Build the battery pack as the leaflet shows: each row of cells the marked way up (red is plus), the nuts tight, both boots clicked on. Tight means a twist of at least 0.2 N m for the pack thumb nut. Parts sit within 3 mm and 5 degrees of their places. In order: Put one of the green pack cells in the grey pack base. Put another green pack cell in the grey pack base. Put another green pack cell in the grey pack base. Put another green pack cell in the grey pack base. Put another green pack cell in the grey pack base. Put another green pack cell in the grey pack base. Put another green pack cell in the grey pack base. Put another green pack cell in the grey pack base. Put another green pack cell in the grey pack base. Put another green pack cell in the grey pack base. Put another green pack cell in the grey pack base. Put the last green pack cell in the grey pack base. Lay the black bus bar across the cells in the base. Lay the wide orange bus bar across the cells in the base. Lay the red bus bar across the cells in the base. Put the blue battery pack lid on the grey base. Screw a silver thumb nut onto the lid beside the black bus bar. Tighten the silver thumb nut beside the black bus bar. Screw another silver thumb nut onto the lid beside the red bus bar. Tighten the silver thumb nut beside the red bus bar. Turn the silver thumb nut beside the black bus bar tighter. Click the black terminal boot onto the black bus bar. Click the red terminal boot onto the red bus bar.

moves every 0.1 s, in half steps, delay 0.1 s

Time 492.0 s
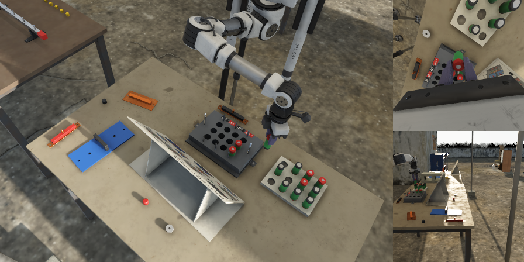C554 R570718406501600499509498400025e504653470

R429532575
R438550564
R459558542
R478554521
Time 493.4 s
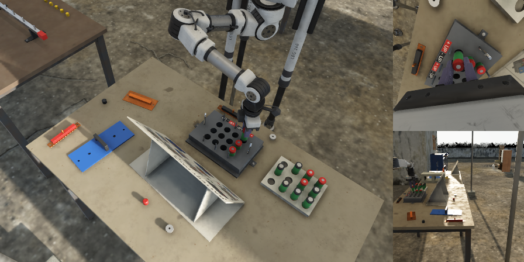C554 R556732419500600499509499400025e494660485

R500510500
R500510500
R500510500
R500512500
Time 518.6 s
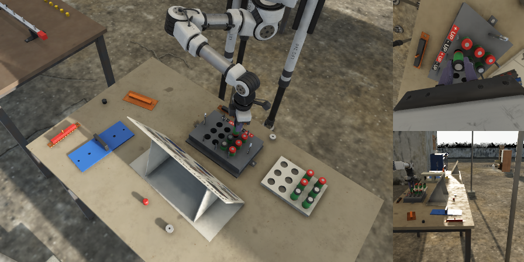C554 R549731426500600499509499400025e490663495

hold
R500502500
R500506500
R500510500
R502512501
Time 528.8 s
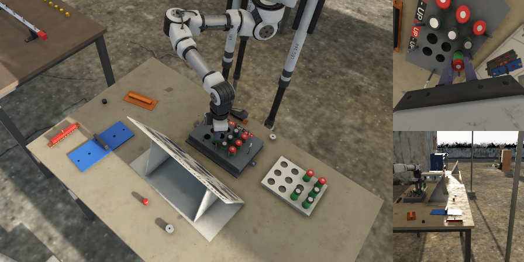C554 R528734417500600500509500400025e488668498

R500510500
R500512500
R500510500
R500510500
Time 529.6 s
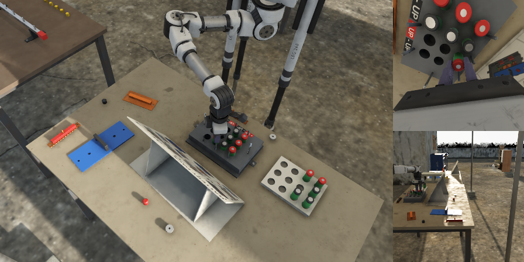C554 R528738417500600500509500400025e488670498

R500510500e497512505
R500510500
R500510500
R500510500
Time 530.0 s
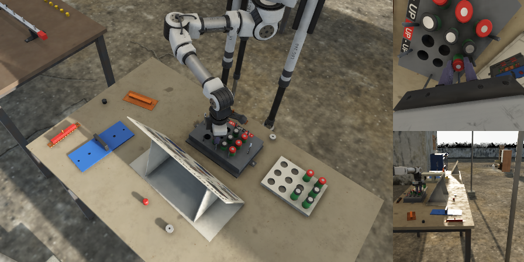C554 R528740417500600500509500400025e488672498

R502508501498500499515
R500506500498500499509
R500502500500500500500
hold
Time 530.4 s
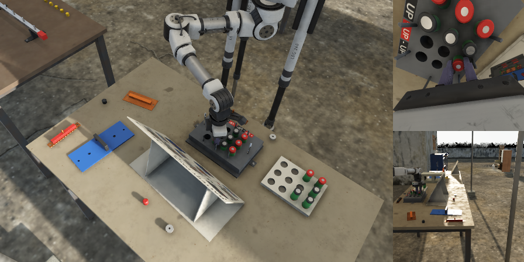C554 R528742417501600499509499400030e487673498

hold
hold
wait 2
R500474500500500500504
R504446498
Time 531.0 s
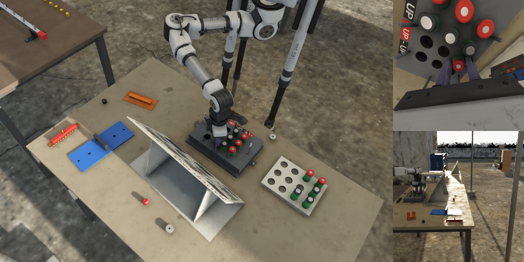C554 R528742417501600499509499400034e487672498

R524426490
R549426478
R580444465
R597466458
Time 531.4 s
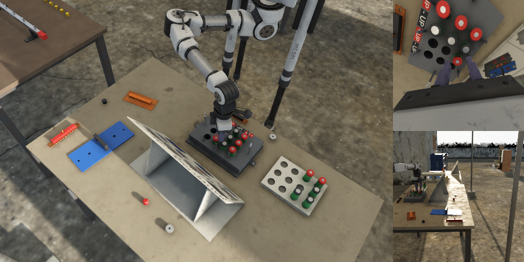C554 R535728414500600499509499400038e490665491

R610484454
R611492453
R611498453
R611500453
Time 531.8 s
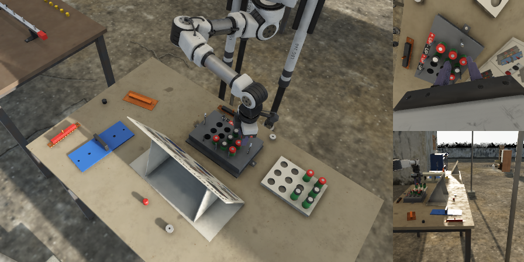C554 R554724406500600500509500400038e497663477

R611498453
R611498453
R611498453
R611498453
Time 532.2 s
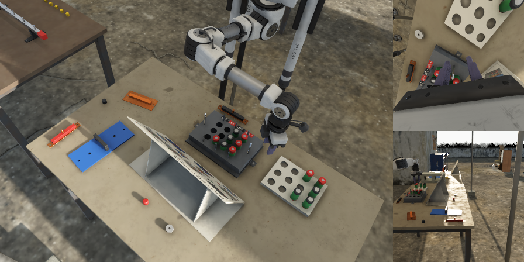C554 R579724395501600500509500400038e514663455

R611500453
R611506453
R607520455497500501500
R599536459
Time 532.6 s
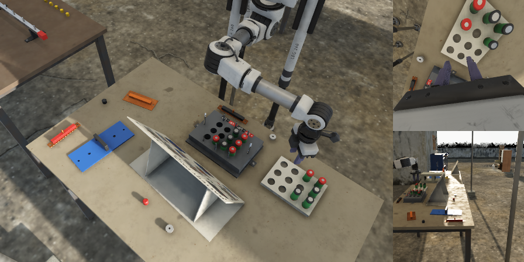C554 R602725386501600500509500400038e533664441

R568550472
R535554485
R509538494
hold
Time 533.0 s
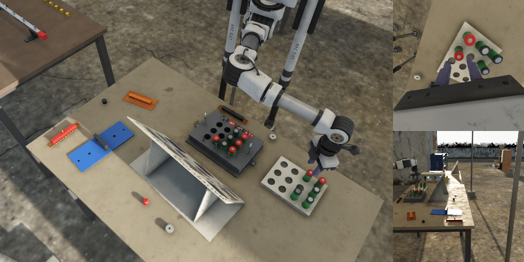C554 R614734381500600500509499400038e542669436

hold
hold
hold
R500510500
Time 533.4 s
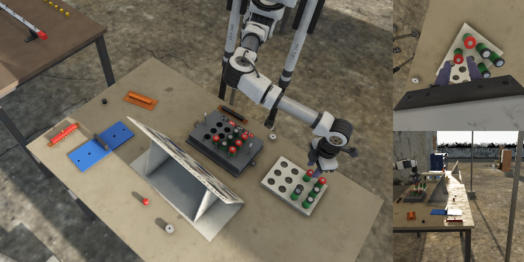C554 R614735381500600499509499400038e541669436

R499520502
R499530502
R500532500
R500528500
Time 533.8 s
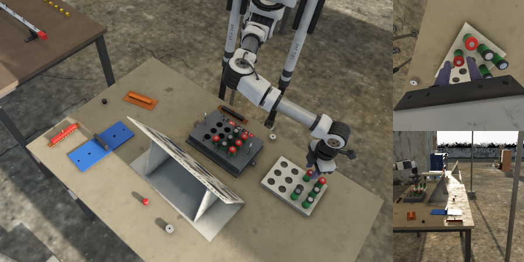C554 R614740381501600499509499400038e541672436

R500520500
R500512500
hold
R500500500
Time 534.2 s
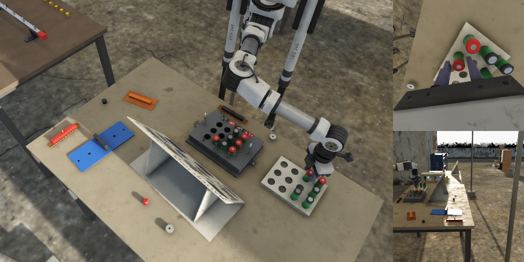C554 R614743381500600499509499400038e541673436

R500498500500500500462
hold
R500500500
hold
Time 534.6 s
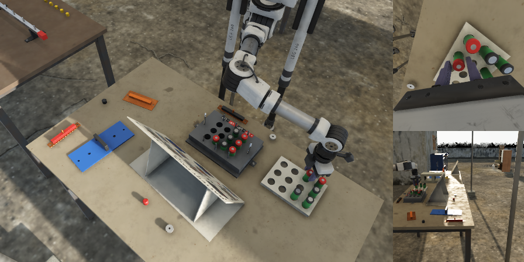C554 R614743381500600499509499400025e541673436

hold
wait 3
R500476500
R497448501
R484416509
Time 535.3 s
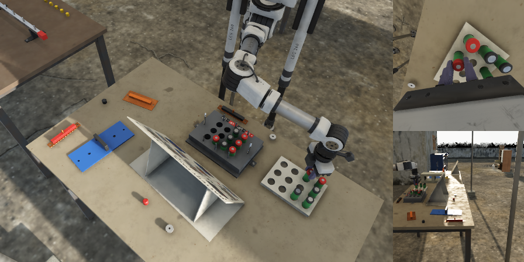C554 R614740381501600499509499400025e541672436

R467406516
R446410528
R429426539
R415444548
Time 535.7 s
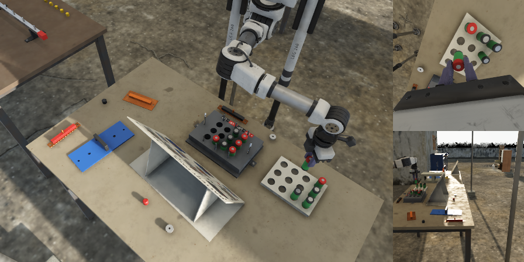C554 R606723385500600498509498400025e535663440

R409458551
R405470553e418490565
R402478554503500499500
R401486555
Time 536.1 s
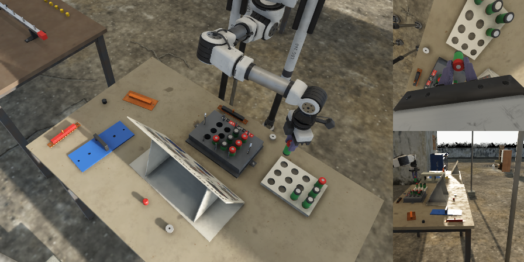C554 R585714397501600499509498400025e515658456

R398490556
R401494555
R401498555
R401502555
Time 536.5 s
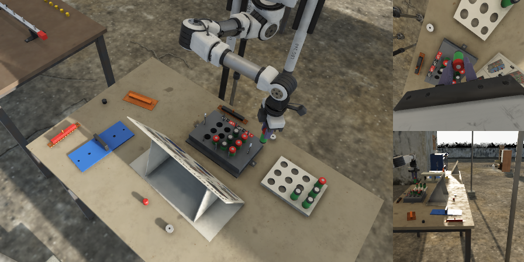C554 R567713406501600499509499400025e504658468

R401508555
R404518555
R408530553
R417550547
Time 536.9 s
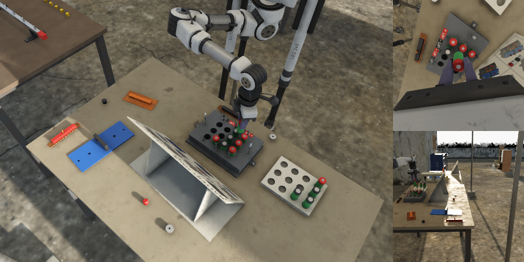C554 R547715417501600499509499400025e493660488

R429568539
R456572525
R479560512
R495534504
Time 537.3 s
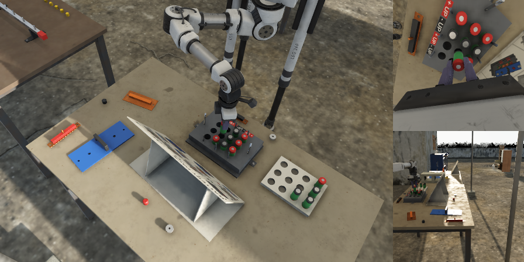C554 R535729424500600499509499400025e487669502

R499514502
hold
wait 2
R500500500
R500506500
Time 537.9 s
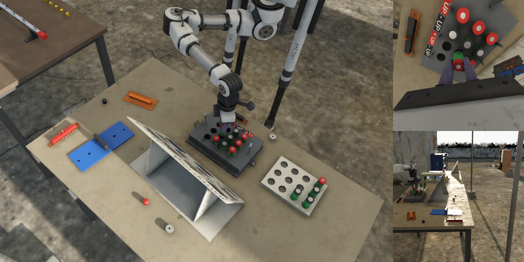C554 R534731424500600499509499400025e487669502

R500510500
R500512500
R500510500
R500510500
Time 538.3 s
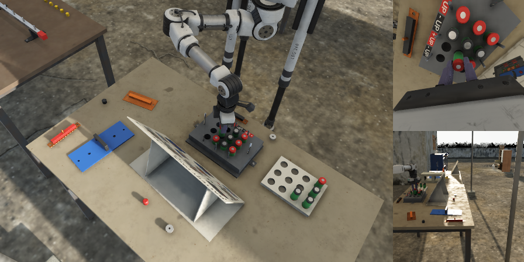C554 R534733424500600499509499400025e487671502

R500510500
R500512500
R500512500
R500510500
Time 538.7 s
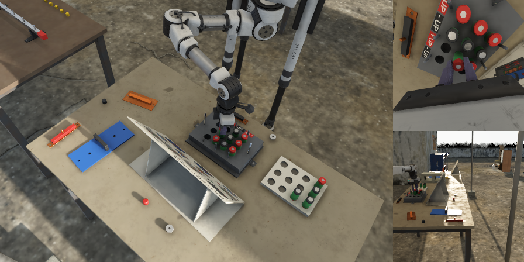C554 R534736424500600499509499400025e487672502

R500510500
R500510500
R500512500
R500510500
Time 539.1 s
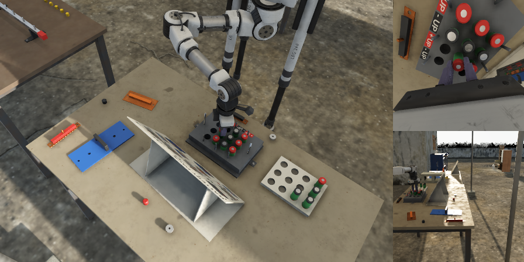C554 R534738424500600499509499400025e487673502

R500510500
R500510500
R500510500
R500510500
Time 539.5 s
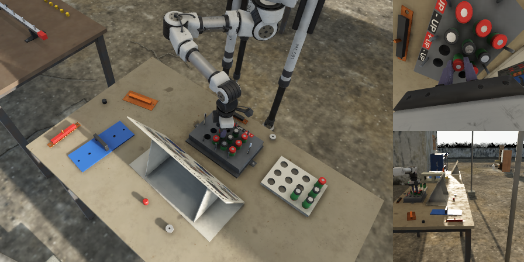C554 R534740424500600499509499400025e486674502

R500510500
R500510500500500500515
R500506500500500500509
hold
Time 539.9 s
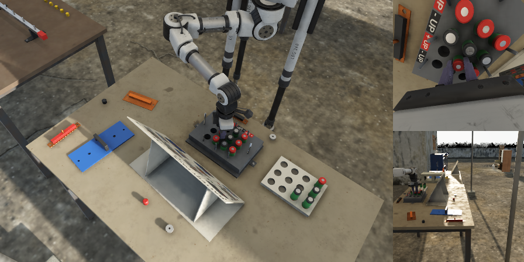C554 R534742424500600499509499400025e486675501

hold
hold
hold
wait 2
R500474500
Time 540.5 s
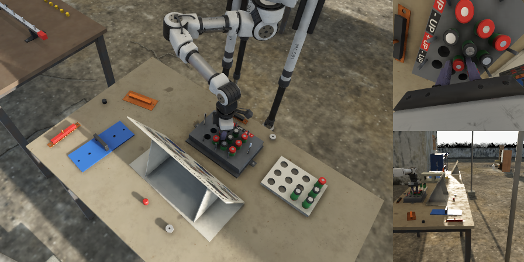C554 R534742424500600499509499400034e486675501

R503446499500500500504
R520422489
R541420475
R567434459
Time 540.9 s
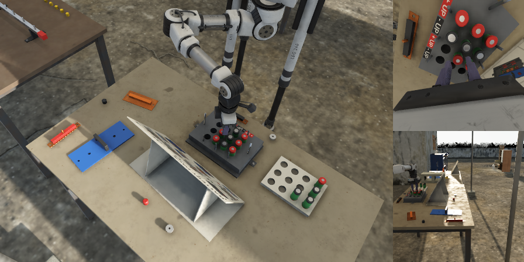C554 R538729422500600499509499400036e488668498

R586458450
R598480443e540490396
R600492440e546500395
R601500438
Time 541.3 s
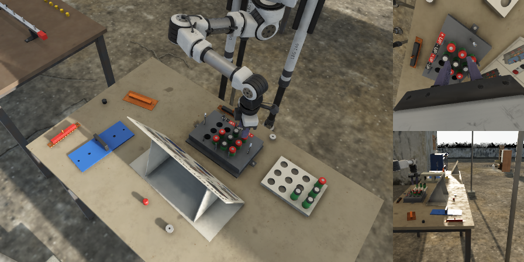C554 R554723413500600500509500400038e493664484

R603506440
R601508441499500502500
R601508441
R600506440
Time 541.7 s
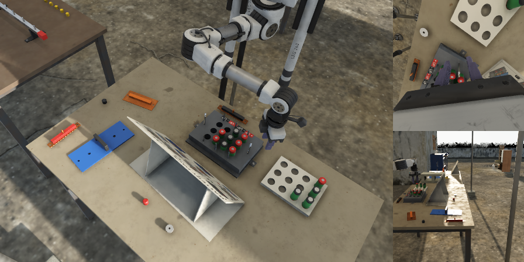C554 R578724400500600500509500400038e509664459

R603506440
R603506440
R601508441
R600508440
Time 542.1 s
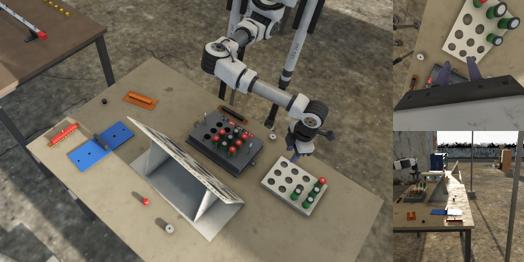C554 R596725389500600500509500400038e523665447

R600508440
R599516442
R592528447
R566542461
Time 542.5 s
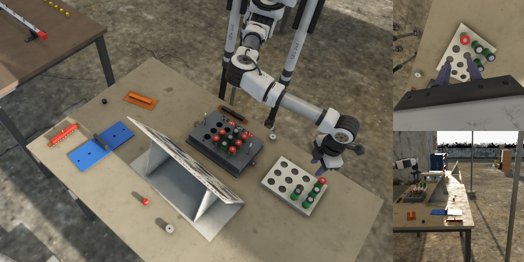C554 R618729376500600500509500400038e548669434

R535546478
R510534490
hold
hold
